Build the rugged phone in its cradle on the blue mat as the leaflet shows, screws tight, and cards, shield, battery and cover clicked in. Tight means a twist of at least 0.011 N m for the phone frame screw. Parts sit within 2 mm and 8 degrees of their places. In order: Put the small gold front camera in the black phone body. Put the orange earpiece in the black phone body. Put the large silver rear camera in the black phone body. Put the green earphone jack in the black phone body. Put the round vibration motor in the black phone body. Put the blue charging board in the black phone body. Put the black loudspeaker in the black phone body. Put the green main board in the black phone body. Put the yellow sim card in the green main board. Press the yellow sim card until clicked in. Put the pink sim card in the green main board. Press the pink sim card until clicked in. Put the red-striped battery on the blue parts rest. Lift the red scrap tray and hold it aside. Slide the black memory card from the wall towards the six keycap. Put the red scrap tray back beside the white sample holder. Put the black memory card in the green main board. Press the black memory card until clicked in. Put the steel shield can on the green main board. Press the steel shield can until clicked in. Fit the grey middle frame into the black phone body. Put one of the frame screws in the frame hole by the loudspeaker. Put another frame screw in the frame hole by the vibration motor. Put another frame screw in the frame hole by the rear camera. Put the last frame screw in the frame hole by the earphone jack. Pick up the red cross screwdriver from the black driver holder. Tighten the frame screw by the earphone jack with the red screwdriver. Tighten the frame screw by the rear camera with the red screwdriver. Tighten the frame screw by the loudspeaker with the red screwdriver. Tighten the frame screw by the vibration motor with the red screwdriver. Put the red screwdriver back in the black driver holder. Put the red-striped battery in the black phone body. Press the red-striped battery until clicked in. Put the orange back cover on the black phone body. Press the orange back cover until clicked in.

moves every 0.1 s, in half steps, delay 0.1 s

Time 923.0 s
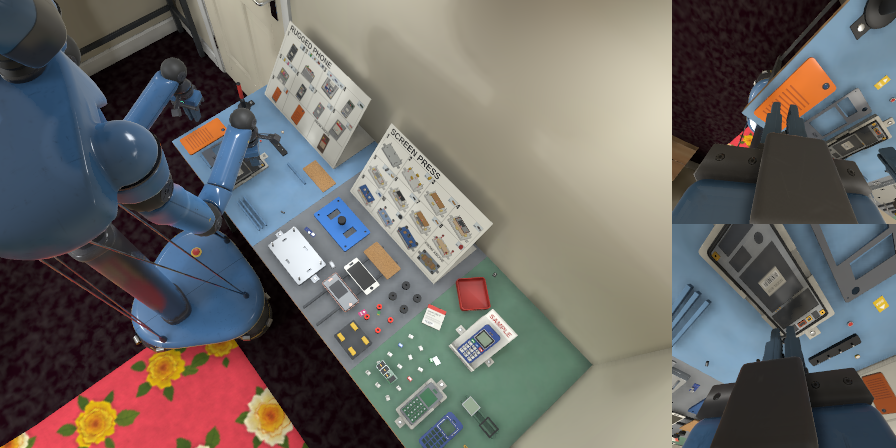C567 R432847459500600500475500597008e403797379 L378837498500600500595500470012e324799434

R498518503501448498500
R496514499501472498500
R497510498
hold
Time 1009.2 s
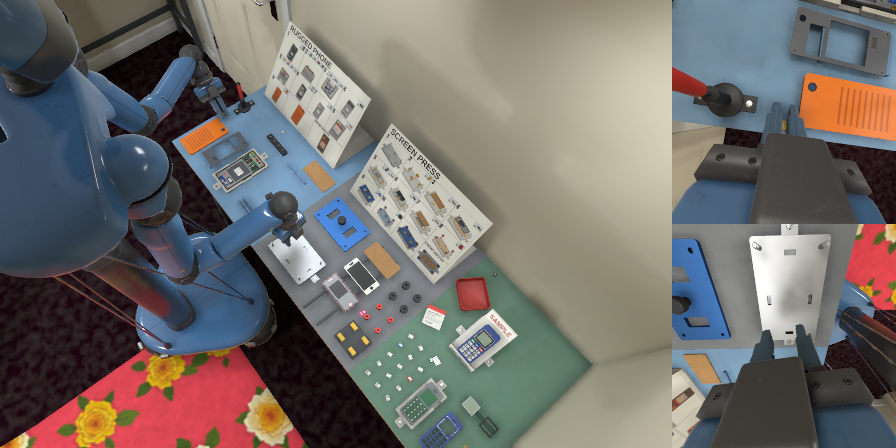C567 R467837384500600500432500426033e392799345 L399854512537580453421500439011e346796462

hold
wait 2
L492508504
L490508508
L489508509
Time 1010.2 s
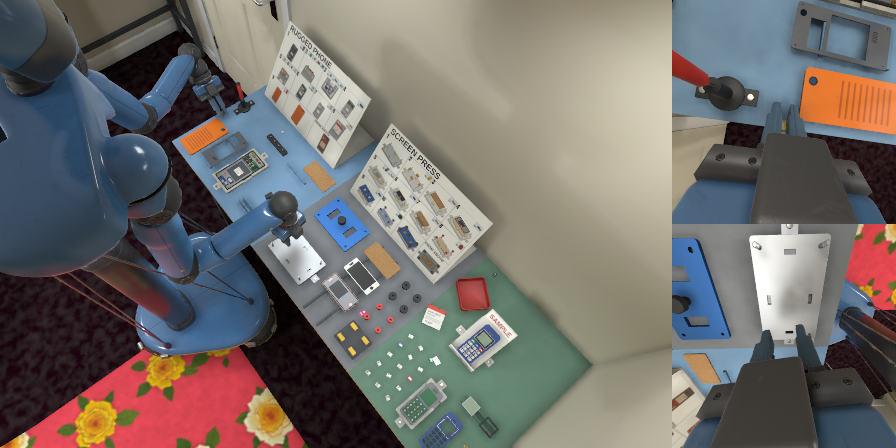C567 R467837384500600500432500426033e392799346 L397854514537580453421500439011e346795463

hold
hold
hold
hold
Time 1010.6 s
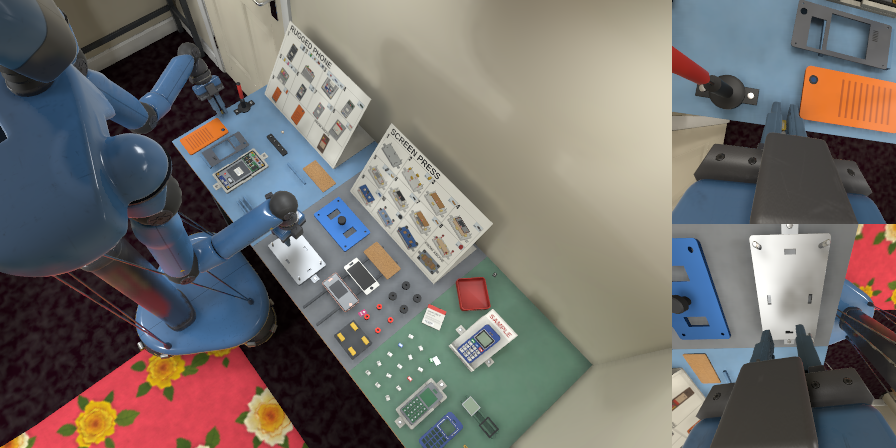C567 R466837384500600500432500426033e392799346 L397854515537580453421500439011e346795464

hold
L499506494
L501506491
L502500489
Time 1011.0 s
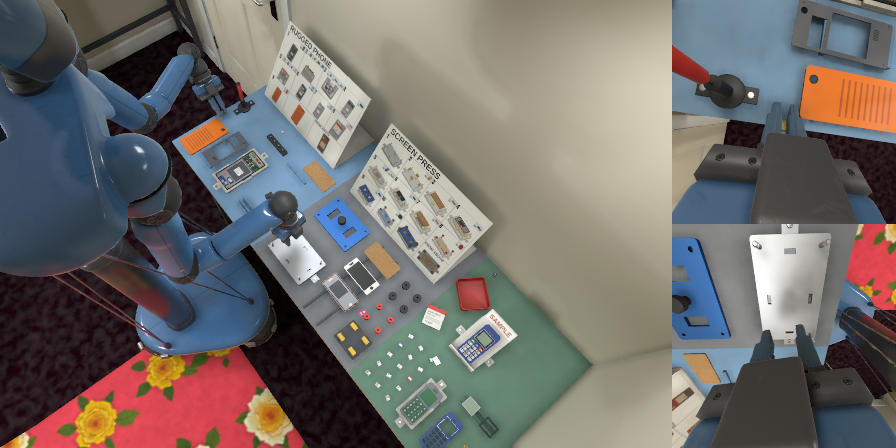C567 R466837384500600500432500426033e392799346 L397855515536581453421500439011e345795463

L501494491502500501519
L493496503517500511500
L486502514532500524500
L479508524544500534500
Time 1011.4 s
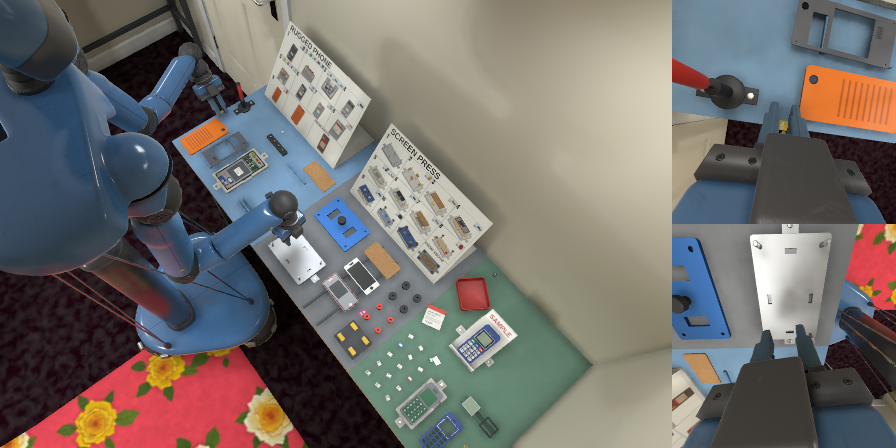C567 R467837384500600500432500426033e392799346 L397854515531587461421500439024e345796461

L476508532549500538500
L477506528547500534500
L481504521539500528500
L489502512523500516500
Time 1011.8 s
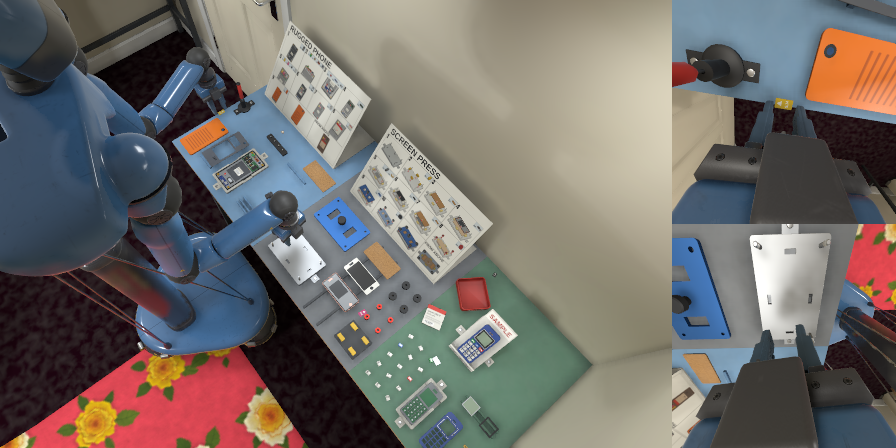C567 R467837384500600500432500426033e392799345 L392855521505600493421500439030e345798452

hold
L496502499
hold
hold
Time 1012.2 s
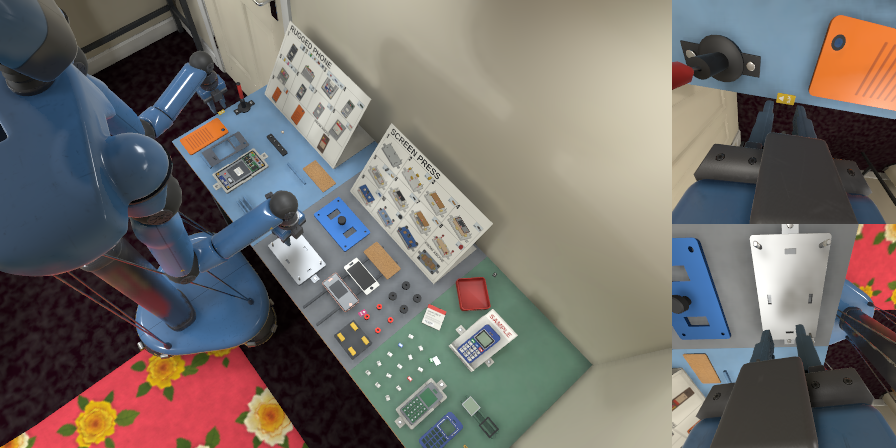C567 R467837384500600500432500426033e392799345 L392855522500600500421500439030e345798450

hold
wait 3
L497506498
L498510499499500502500
L498512499
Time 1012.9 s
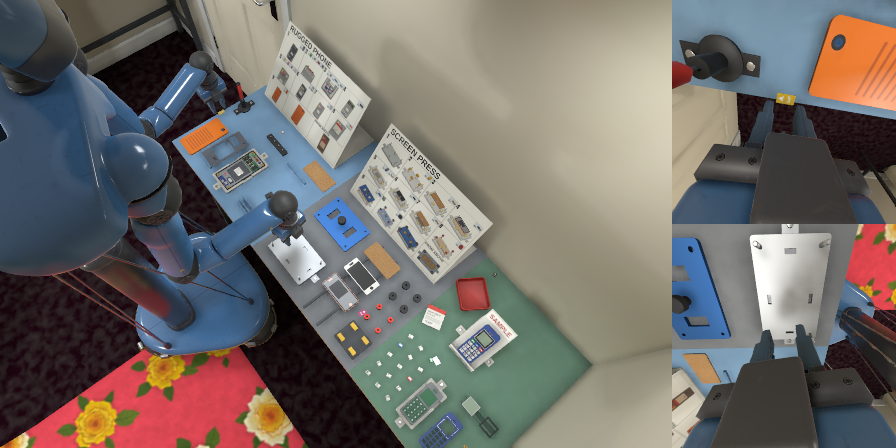C567 R466837384500600500432500426033e392799346 L392855522501600500421500439030e345798450

L497508501
L497506498
hold
L497502498
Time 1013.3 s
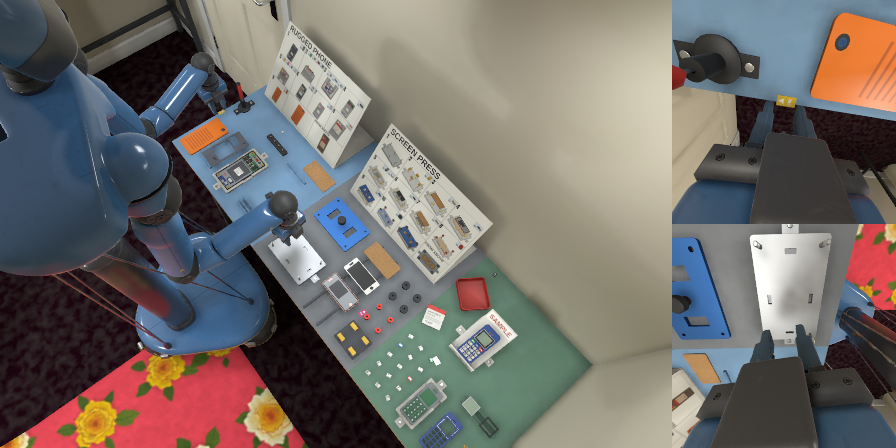C567 R467837384500600500432500426033e392799346 L392857522500600499421499439030e345798451

hold
L497502498500500500497
hold
hold
L497500498500500500497
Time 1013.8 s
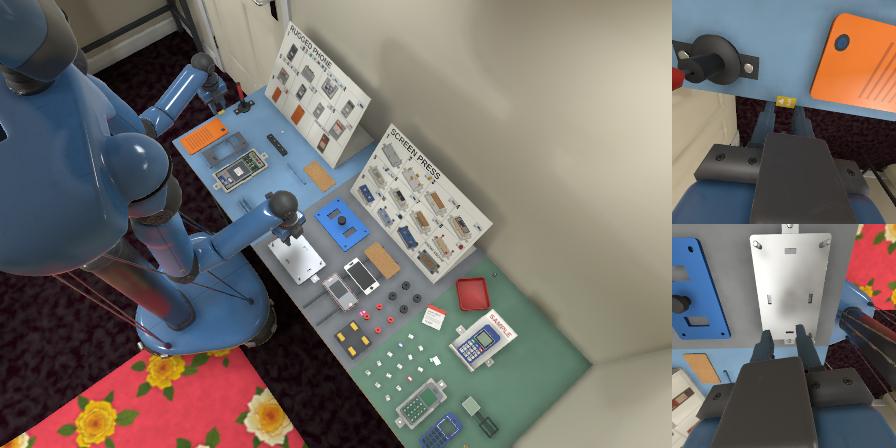C567 R467837384500600500432500426033e392799346 L392857522500600499421499439027e345798450

hold
L497502501501500498497
hold
L497502498
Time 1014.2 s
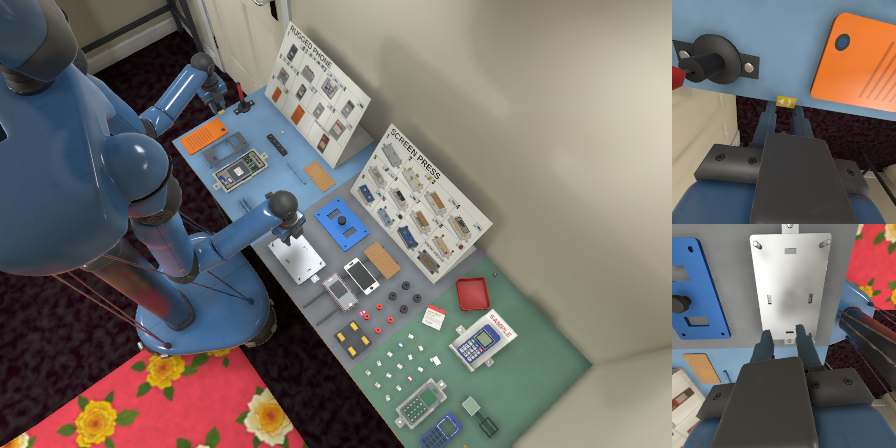C567 R466837384500600500432500426033e392799346 L392857522500600500421500439024e345798450

L497502498500500500496
L497498498500500500509
L498484496
L500468493
L509458475
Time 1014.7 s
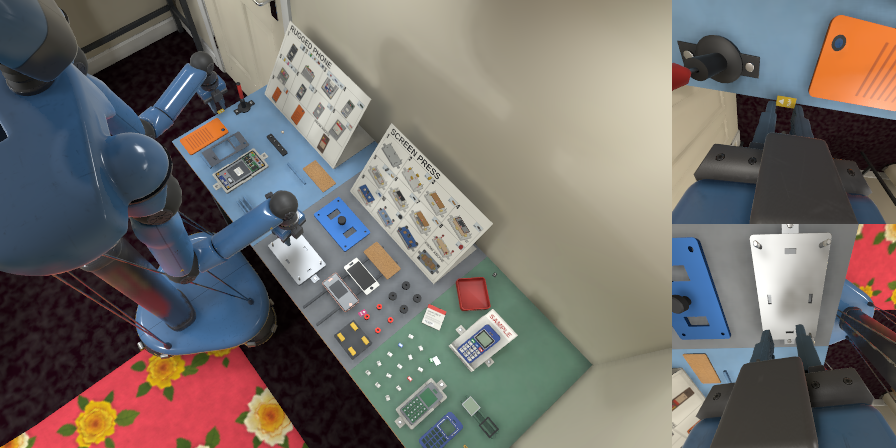C567 R467837384500600500432500426033e392799346 L392855522500600500421500439024e345798450

L522458452
L533472428
L542488412
L546496406
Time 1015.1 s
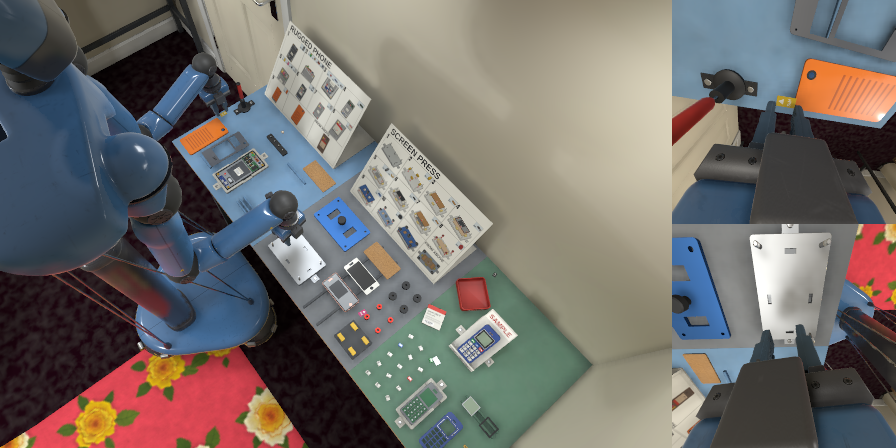C567 R466837384500600500432500426033e392799346 L398847510500600500421500439025e344799446

L547500404
L547504401
L546504403
L545504407
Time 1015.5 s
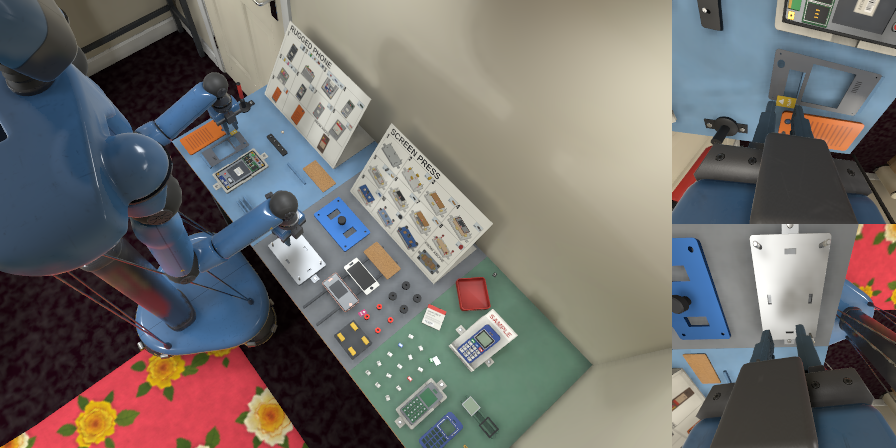C567 R467837384500600500432500426033e392799345 L409846489500600500421500439025e341800439

L542506415
L533510428
L525514445
L514518468
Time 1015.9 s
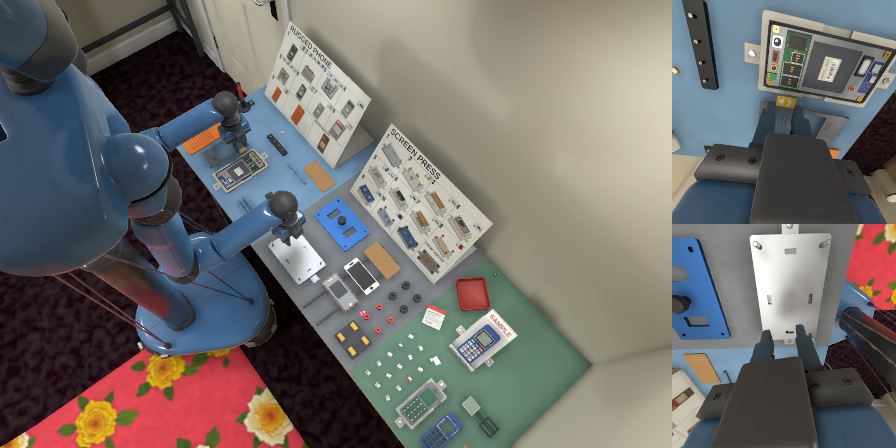C567 R467837384500600500432500426033e392799346 L418847473500600500421500439025e340800438

L505518489500500500500
L499512497
hold
hold
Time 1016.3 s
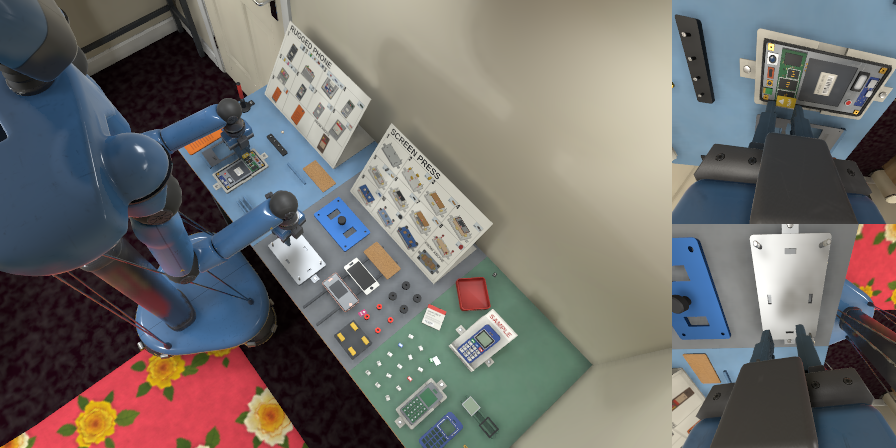C567 R466837384500600500432500426033e392799346 L420850470500600500421500439025e341800438

hold
L498502496
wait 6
L498506499515500510500
L499510497525500519500
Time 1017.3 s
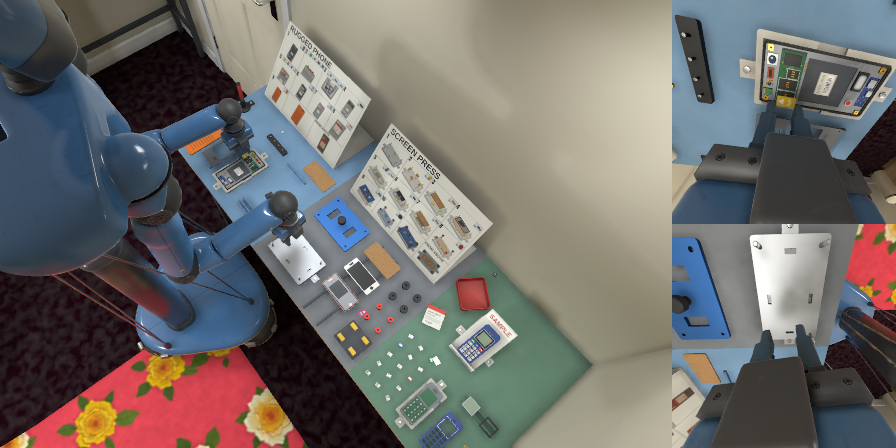C567 R466837384500600500432500426033e392799346 L420850470498600501421500438025e341800437

L499512494522500517500
L498514496515498510500
hold
L497504498502500501510
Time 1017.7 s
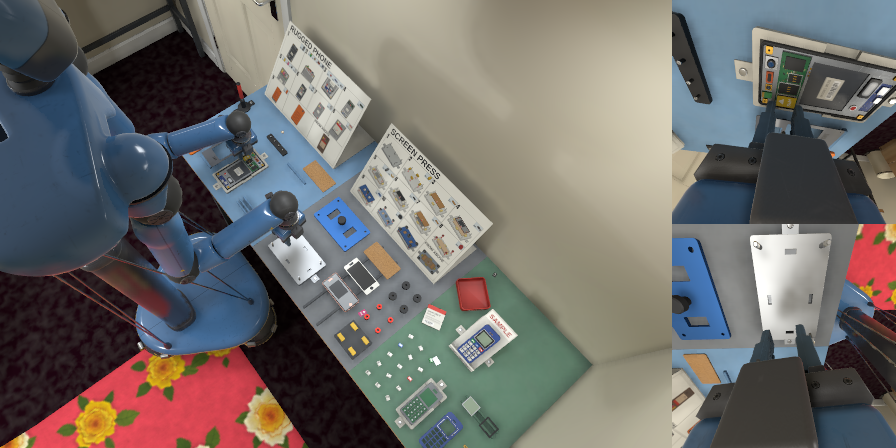C567 R467837384500600500432500426033e392799346 L420853470487598516422500438025e345800438

L497502498500500500504
hold
hold
hold
hold
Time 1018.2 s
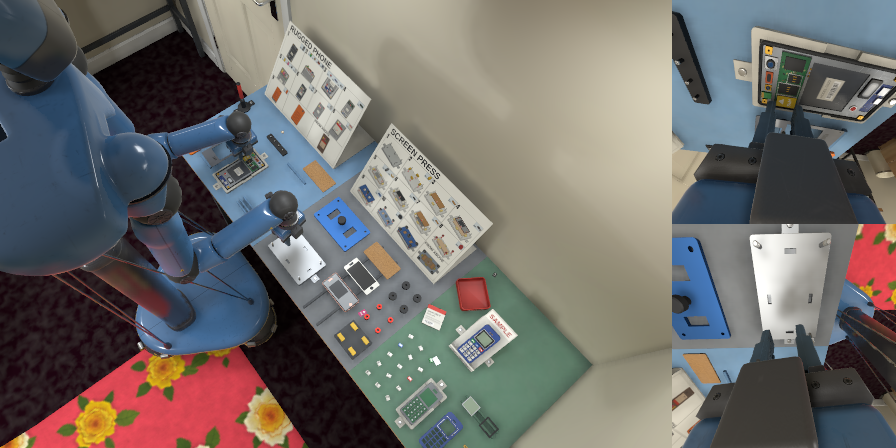C567 R466837384500600500432500426033e392799346 L420853470487598516422500438025e345799438

hold
hold
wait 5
L498498496
L498492496
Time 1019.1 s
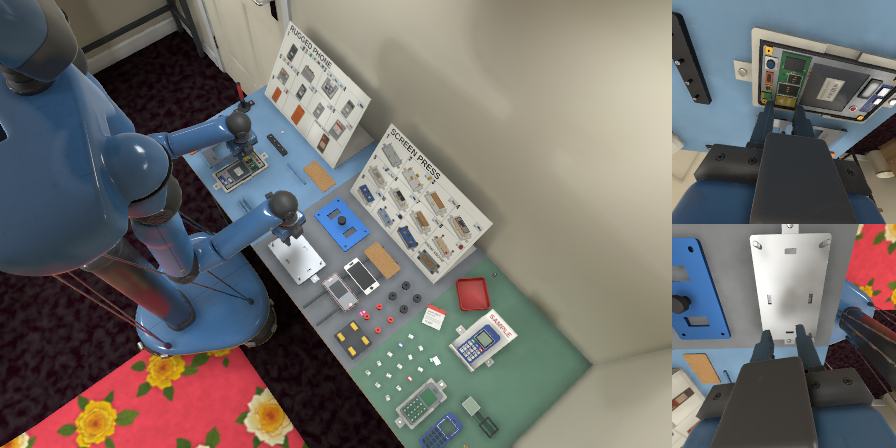C567 R467837384500600500432500426033e392799346 L420853470487598516422500438029e345799438

L497490498
L499494497498500499471
L505500489483502486500
L511502481466502472500
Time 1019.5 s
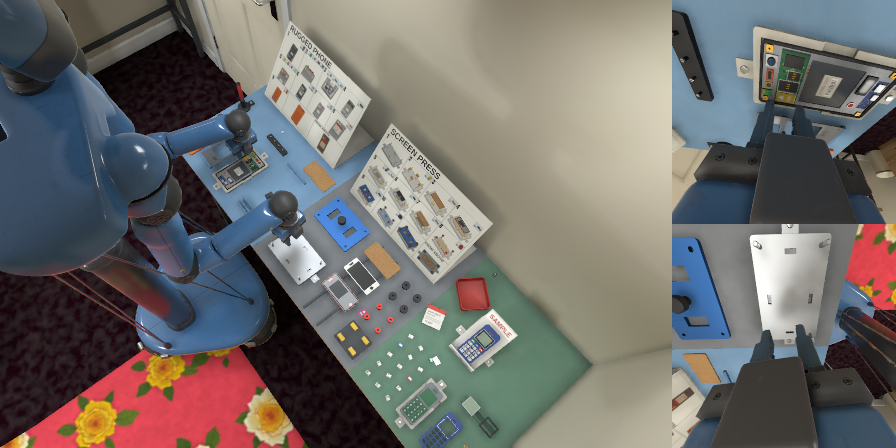C567 R466837384500600500432500426033e392799346 L420851470488598515422500438029e345799438

L516504472456500466500
L518508469454500464500
L513510477471500476500
L505512489488500489500
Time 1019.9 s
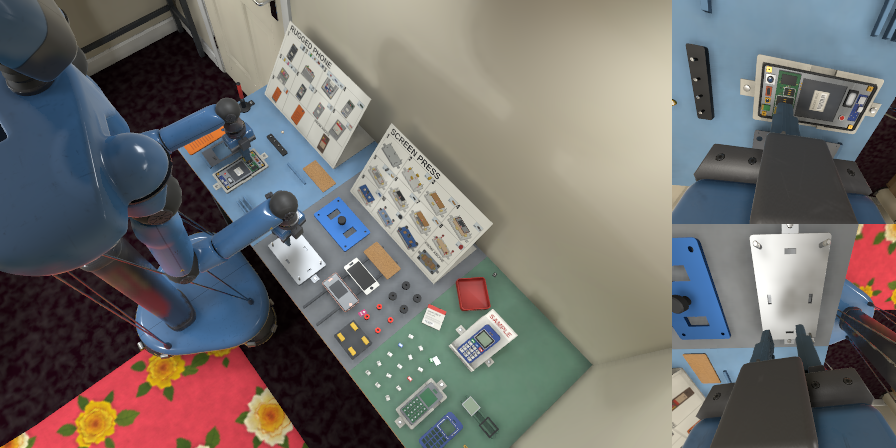C567 R466837384500600500432500426033e392799346 L424851465512598485421500439000e339800437

hold
hold
L497502498
hold
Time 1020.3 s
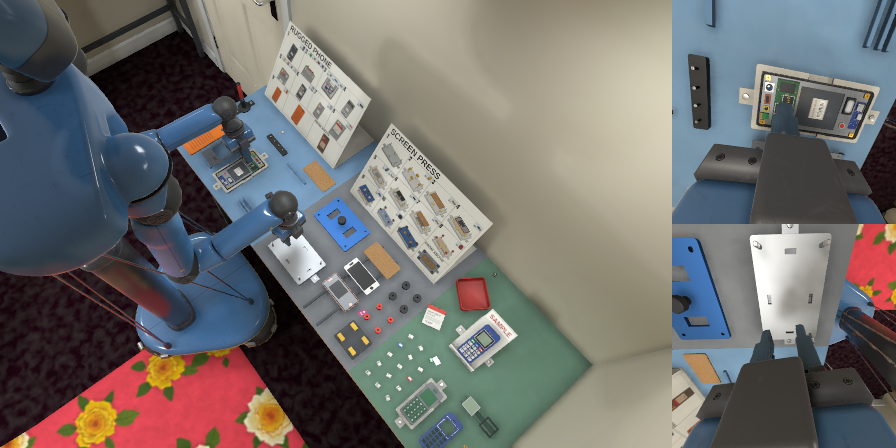C567 R467837384500600500432500426033e392799346 L425853464516597480421500439000e338800437

hold
hold
L497506498
L497510498
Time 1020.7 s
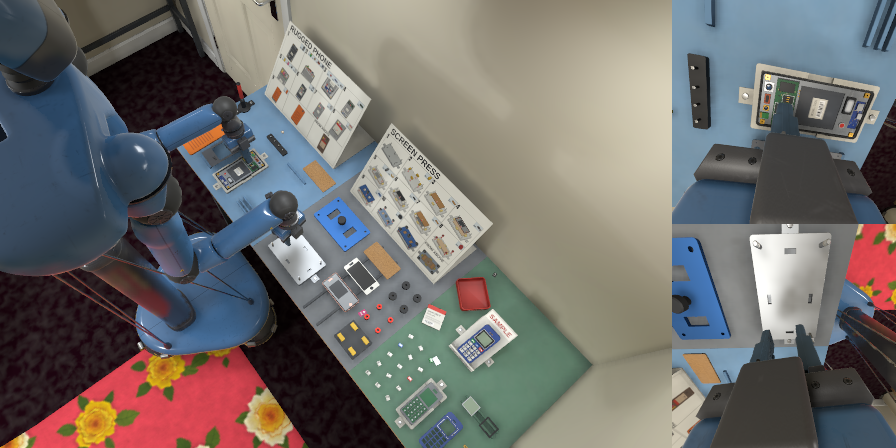C567 R466837384500600500432500426033e392799346 L425853464516597480421500439000e338800437

L497514498
L497514498
L497514498
hold
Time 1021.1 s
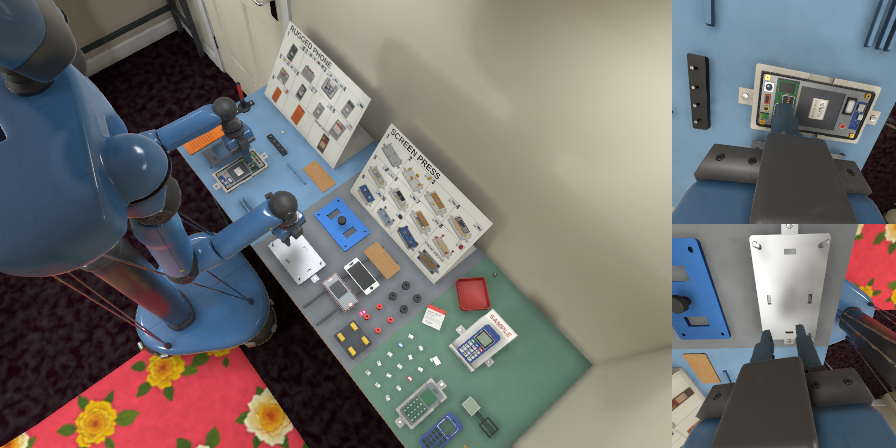C567 R466837384500600500432500426033e392799346 L425853464517597480421501439000e338800437

hold
L498498499506500506500
L499494497516500513500
L501488496525500519500
